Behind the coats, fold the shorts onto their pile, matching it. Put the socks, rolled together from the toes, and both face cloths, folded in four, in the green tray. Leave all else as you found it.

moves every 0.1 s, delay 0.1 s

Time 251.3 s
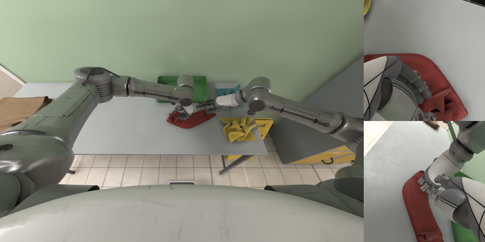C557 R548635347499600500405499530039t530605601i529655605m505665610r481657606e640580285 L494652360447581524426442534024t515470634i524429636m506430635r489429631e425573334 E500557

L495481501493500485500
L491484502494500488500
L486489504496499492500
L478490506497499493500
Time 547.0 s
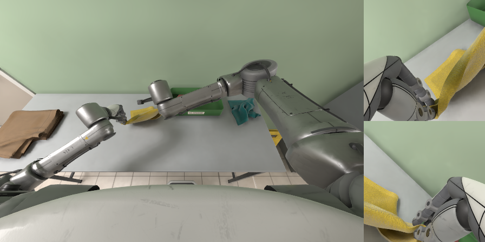C557 R470631363500600500480500598000t517539635i527554636m507557636r489551632e564566338 L417642347499600499508499400002t516462635i524446636m506442635r488449632e365605254 E500557

R495476512501502500500t503523491e493485503 L484473525500503500500t503477492
R495475513501503500500t503523491e491485503 L484474526500503500500t503477492i498513495
R495476514500503500500t503523491 L485474526501503500500t503477492
R495476515500503500500t503523491 L486474526501503500500t503477491
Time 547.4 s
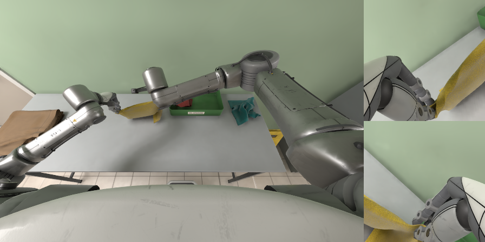C557 R467621368500600500483499599000t517539635i527554636m507557636r489551632e561559339 L411631357500600499504499400002t516462635i524446636m506442635r488449632e361597262 E500557

R496476515500503500500t503523491 L486473526501503501500t503476491m500507497
R496475515t503523491 L487473527500503501500t503476491
R497476516500502500500t503523491 L488473527500503501500t503477491
R497476518501502500500t503523491 L489473528501503500500t503477491
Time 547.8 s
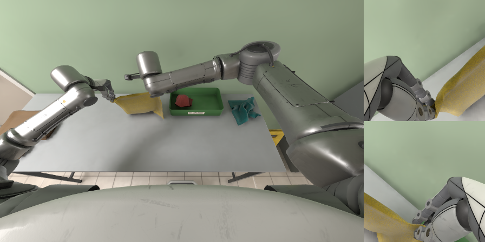C557 R464612375500600500486500599000t517539635i528554636m507557636r489551632e557554340 L405620369500600499499499400001t516462635i524446636m506442635r488449632e360589271 E500557

R498477519501502500500t503523491e490484501 L490474528501503500500t503477491
R498477519500502500500t503523491 L490475527500503501500t503477491
R500480517500502500500t503523491 L492478524500502501500t503477491
R501484515t503523491 L494483520501502501500t503477492m500508497
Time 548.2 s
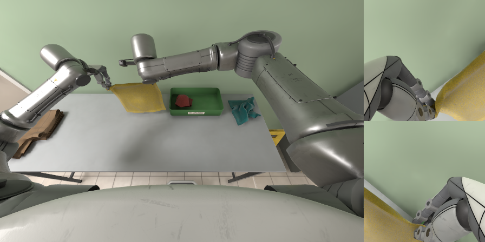C557 R462603383499600500489500599000t517539635i528555636m507557636r489551632e554548340 L402610380500600499495499400001t516462635i524446636m506442635r488449632e362583280 E500557

R502488511501501500500t503523491 L495488515t503477492
R502491507t503523491 L496491509500501501500t503477492
R503495503t503523491 L498495504t503476491
Rt503523491 Lt503476491i498513494
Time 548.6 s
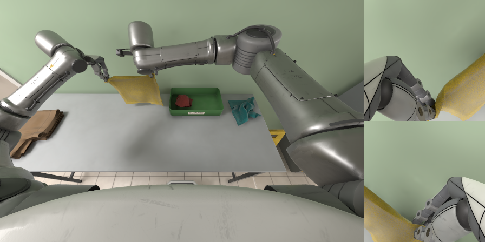C557 R461599387499600500491500600000t517539635i528555636m507557636r489551632e552546340 L401605386501600499493499400001t516462635i524446636m507442636r488449632e363580284 E500557

Rt503523491 Lt503476491
Rt503523491 Lt503477491
Rt503523491 Lt503477492i495513495
Rt503523491 Lt503477491
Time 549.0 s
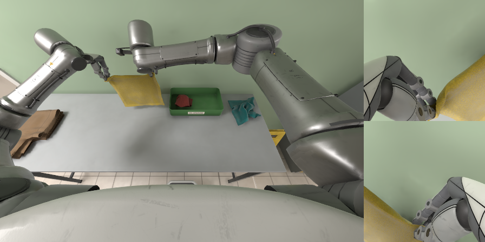C557 R461598387499600501491499600000t517539635i528555636m507557636r489551632e552546340 L401605387501600500493500400001t517461635i527446636m507441637r488449632e363581284 E500557

Rt503523491 Lt503477492
Rt503523491 Lt503476491m499510495
Rt503523491 Lt503476491
Rt503523491 Lt503476491
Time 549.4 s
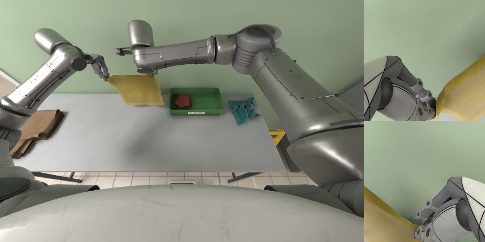C557 R461598387499600501491499600000t517539635i528555636m507557636r489551632e552546340 L401605387501600500493500400001t517461635i527446636m507441637r488449632e363581284 E500557

Rt503523491 Lt503476491
Rt503523491 Lt503476491
Rt503523491 Lt503476491
Rt503523491 Lt503476491
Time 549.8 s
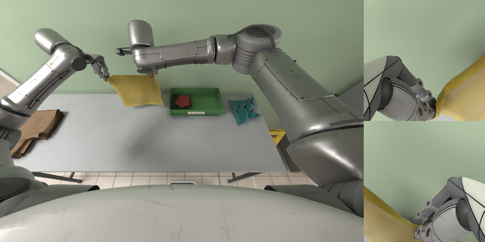C557 R461598387499600501491499600000t517539635i528555636m507557636r489551632e552546340 L401605387501600500493500400001t517461635i527446636m507441637r488449632e363581284 E500557

Rt503523491 Lt503476491
Rt503523491 Lt503476491
Rt503523491 Lt503476491
Rt503523491 Lt503476491
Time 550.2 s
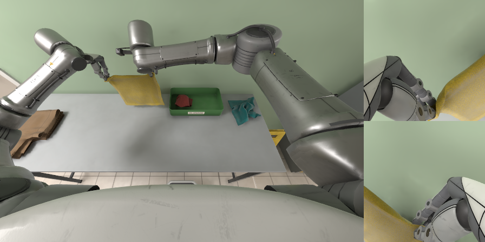C557 R461598387499600501491499600000t517539635i528555636m507557636r489551632e552546340 L401605387501600500493500400001t517461635i527446636m507441637r488449632e363581284 E500557

Rt503523491 Lt503476491
Rt503523491 Lt503476491
Rt503523491 Lt503476491
Rt503523491 Lt503476491
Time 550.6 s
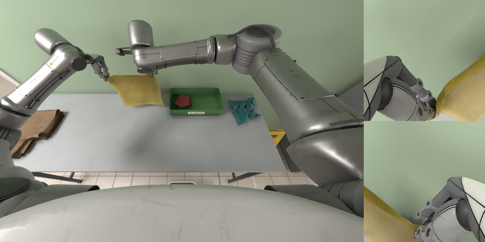C557 R461598387499600501491499600000t517539635i528555636m507557636r489551632e552546340 L401605387501600500493500400001t517461635i527446636m507441637r488449632e363581284 E500557

Rt503523491 Lt503476491
Rt503523491 Lt503476491
Rt503523491 Lt503476491
Rt503523491 Lt503476491
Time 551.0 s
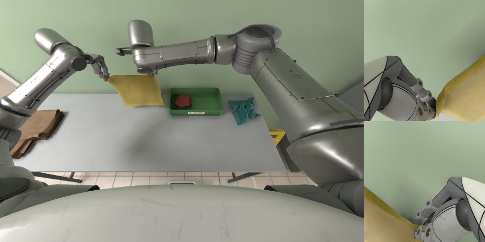C557 R461598387499600501491499600000t517539635i528555636m507557636r489551632e552546340 L401605387501600500493500400001t517461635i527446636m507441637r488449632e363581284 E500557

Rt503523491 Lt503476491
Rt503523491 Lt503476491
Rt503523491 Lt503476491
Rt503523491 Lt503476491
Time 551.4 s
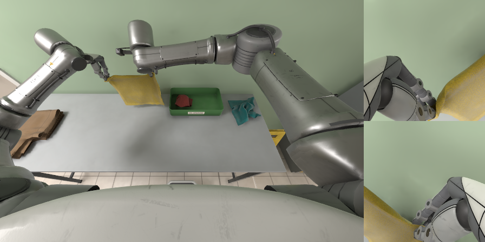C557 R461598387499600501491499600000t517539635i528555636m507557636r489551632e552546340 L401605387501600500493500400001t517461635i527446636m507441637r488449632e363581284 E500557

Rt503523491 Lt503476491
Rt503523491 Lt503476491
Rt503523491 Lt503476491
Rt503523491 Lt503476491
